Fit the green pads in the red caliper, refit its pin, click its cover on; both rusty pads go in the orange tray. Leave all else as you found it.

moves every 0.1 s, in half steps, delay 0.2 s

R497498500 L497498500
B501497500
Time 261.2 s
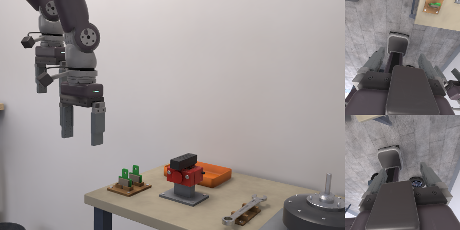C509 R449553463500600499580500440094e423434445 L416535519499600500579501439094e365434499

B504491501
B509481502
B513471502
R508502496 B517462502
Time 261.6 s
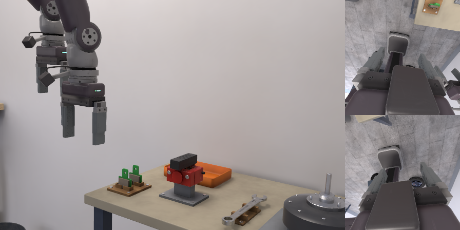C509 R451553463500600499580499440094e425435444 L417535518499600500580500439094e367434498

B521455503
B524449504
B526444505
B528441505
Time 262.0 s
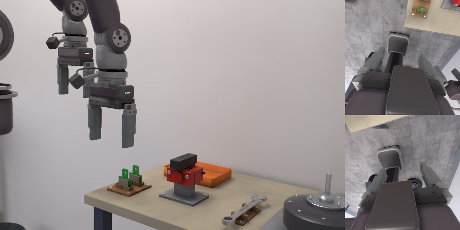C509 R470553459500600499581500441094e441435441 L435535515499600500580501440094e383434495

B528439504
B529438504
B528439505
B527442505
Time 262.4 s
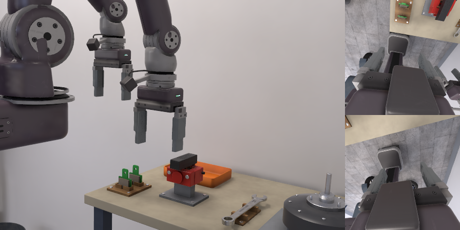C509 R498553455500600499581500442094e468435437 L462535510499600500581501441094e409434490

B525446504
L493498499 B523451503
B519458503
B515466503
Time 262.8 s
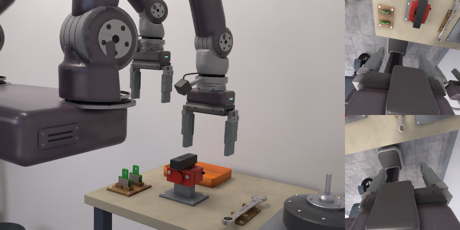C509 R524553451500600499582500443094e495434433 L488535506499600500582501442094e435434485

B512474502
B508484501
hold
hold
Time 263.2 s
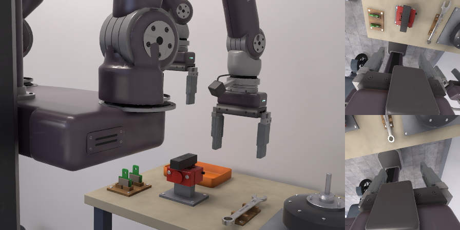C509 R539553449500600500582500443094e511434430 L502535503499600500582501443094e451434482

hold
hold
hold
hold
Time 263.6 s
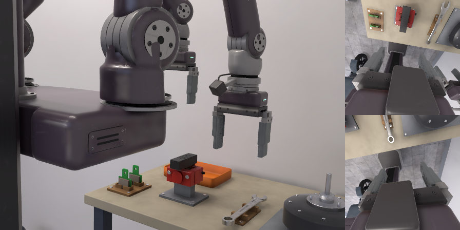C509 R538553449500600499583500444094e513434430 L502535504499600500582500443094e453434482

hold
hold
hold
R492500509500500500461 L488502506500500500460
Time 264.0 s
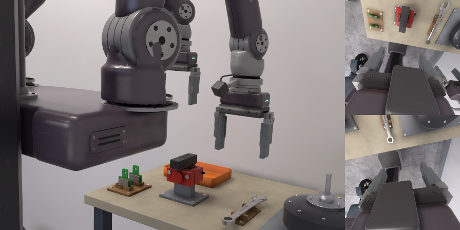C509 R539553449500600499583500444094e513435430 L503535503499600500582501443094e453434482

R487502523 L479508514500500500460
R477506545 L463518527500500500460
R466508565 L445528540500500500482
R455510582 L427536552
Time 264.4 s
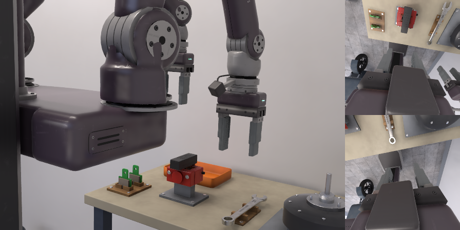C509 R537554453500600499582500443055e513435431 L500537506499600500582501443041e452434482

R448512597 L417540559501498498500
R447514601 L414540559
R446514603 L413542561
R447514601 L418540557
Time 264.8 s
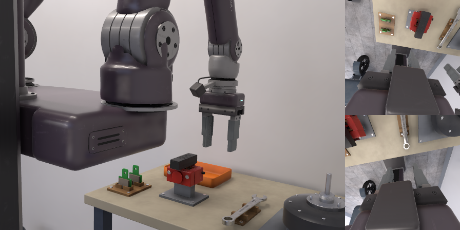C509 R529557471500600499582499443055e510438442 L485545517500600499582500443036e448434489

R447514601 L423538554
R447516604 L437532544
R449516602 L450524534503500500500
R452516595 L466514524
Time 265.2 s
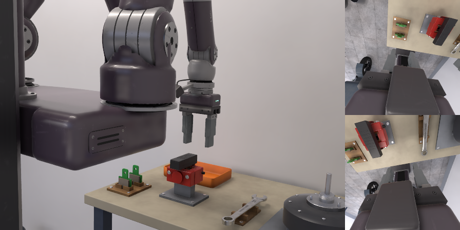C509 R518560493501600498582499443055e504445455 L468553529500600499583499444036e443437499

R460520586 L480508512
R473532566 L490502502
R488540544 L497500500
R498534524
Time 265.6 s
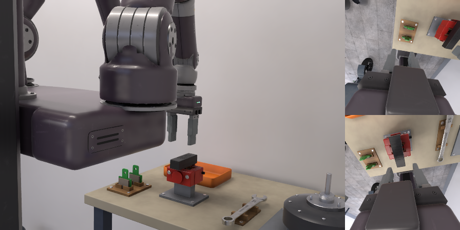C509 R509564513501600498582499443055e499454467 L462557534501600500582499443036e440439504

R502522510
hold
R501502498
hold
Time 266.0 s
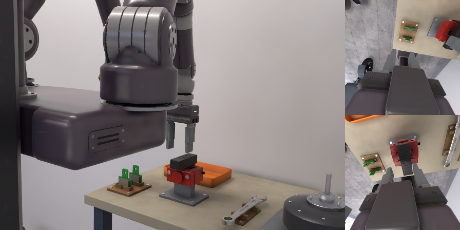C509 R509571518500600499582499443055e498462473 L462557534500600500583500443036e440439504

L500498497
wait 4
R498496496 L498496496
R499496494
hold
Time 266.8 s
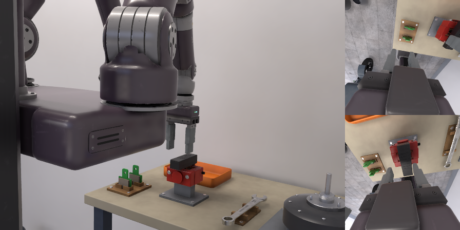C509 R509571518500600499582499443055e499462473 L462557534500600500583500444036e440439504

hold
hold
R510508503
R521518506503498500500
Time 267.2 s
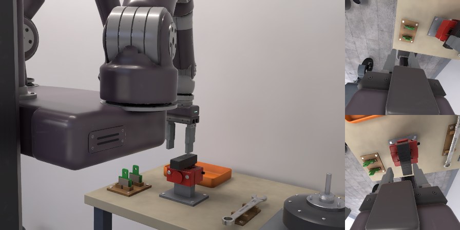C509 R509571518500600499582499443055e498462473 L462556533500600500583500444036e439439504

R522532508
R519540505
R513538503
R504526501 L500498497
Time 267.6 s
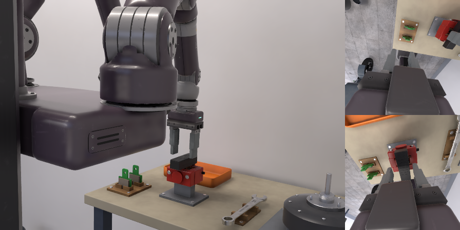C509 R512576519500600500583500444055e501465474 L462556533500600500583500444036e439439504

R498512499
hold
hold
R500498497
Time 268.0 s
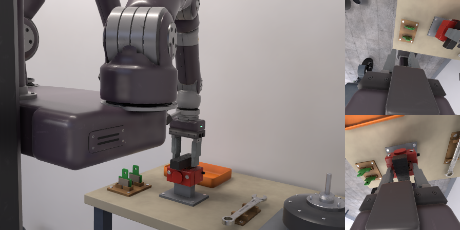C509 R514581520500600500583500444055e502471476 L462556533500600500583500444036e439439504

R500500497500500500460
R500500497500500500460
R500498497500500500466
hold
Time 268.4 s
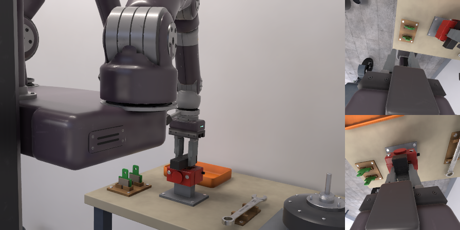C509 R513581520500600500583500444031e502471476 L462556533500600500583500444036e439439504

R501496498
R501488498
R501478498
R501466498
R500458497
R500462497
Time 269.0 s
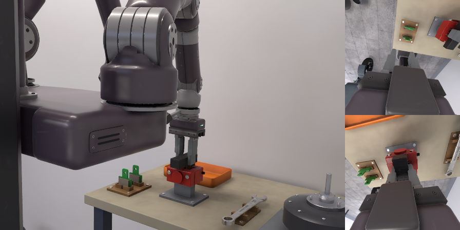C509 R514579520500600500583500444031e502470476 L462557534500600500583500444036e439439504

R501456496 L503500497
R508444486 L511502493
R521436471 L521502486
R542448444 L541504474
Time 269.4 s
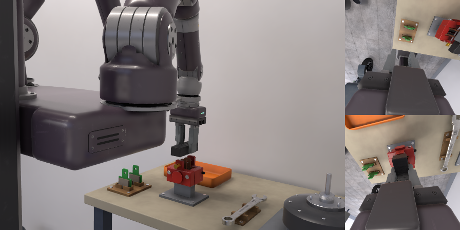C509 R514570519500600501583500444032e501463473 L462557533500600500583500444036e440439504

R558470421 L561508462
R569484407 L583512451
R572488407 L595512445
R571490405 L598514442
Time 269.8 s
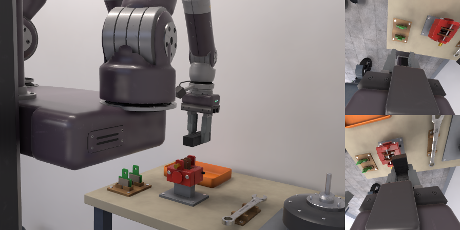C509 R523561507500600501583501444031e505453465 L472558527500600500583500444036e445440501

R569490404 L595516443
R567490407 L591516445
R563490415 L584516450
R552492429 L564524462
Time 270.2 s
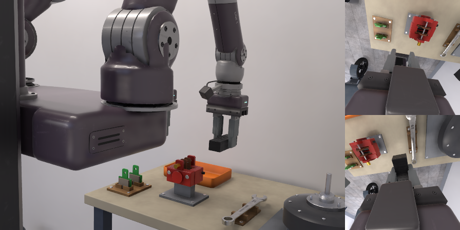C509 R538559487499600501583501444031e514446453 L493562516499600501583501444036e458446495

R541494443 L543534475
R526496462 L520532488
R515496478 L505522497
R506496489 L498510499
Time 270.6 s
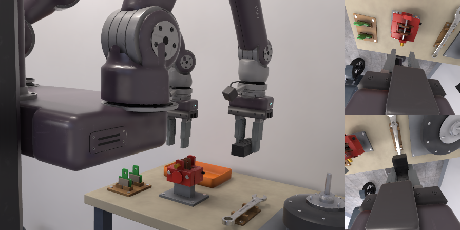C509 R549558473499600501583501444031e520444445 L506568509499600501583501444036e467453490

hold
hold
hold
hold
hold
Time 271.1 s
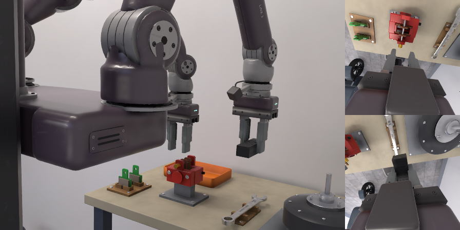C509 R550557471500600500583500444031e521443443 L506570508500600500582500443036e469456490

hold
R494498501 L496498502
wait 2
R497498500
hold
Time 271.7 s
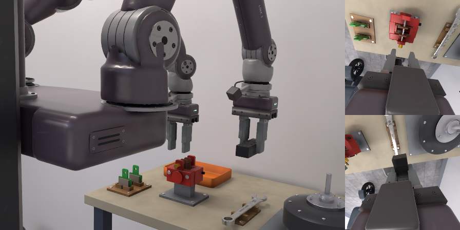C509 R550557471500600500583500444031e521443443 L506570509500600500582500443036e468456491

L496500499
L494508501
L492518501
L492534501497500500500
L490546502
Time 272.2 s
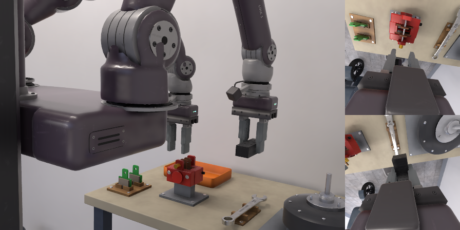C509 R550557471500600500583500444031e521443443 L505572509500600500582500443036e469456491

L492548501
L494540501
L496530499
L497518497
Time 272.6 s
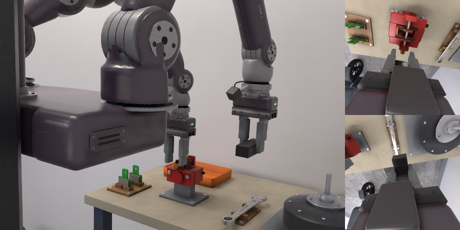C509 R550557471500600500583500444031e521443443 L504581509500600499583500444036e471462493

L498508499
hold
hold
hold
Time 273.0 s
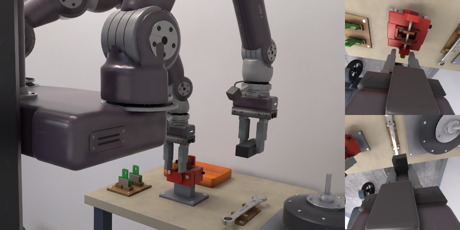C509 R550557471500600500583500444031e521443443 L504585509500600499583500444036e472466494

L497498497500500500464
hold
hold
L497498500
hold
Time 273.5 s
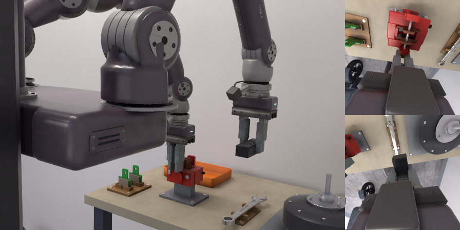C509 R550557471500600500583500444031e521443443 L504585509500600499583500443012e472466494

hold
L494498495
L490498490
L485498483
L482498478
L477500471
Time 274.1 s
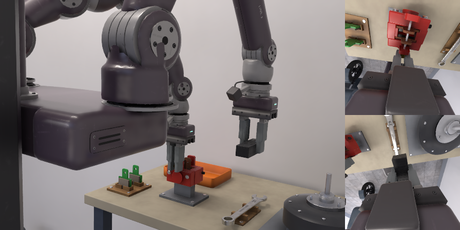C509 R550558471500600500583500444031e521443443 L504585509500600500582499443012e472466494

L475500470
L476500473
L479500475
L481500479
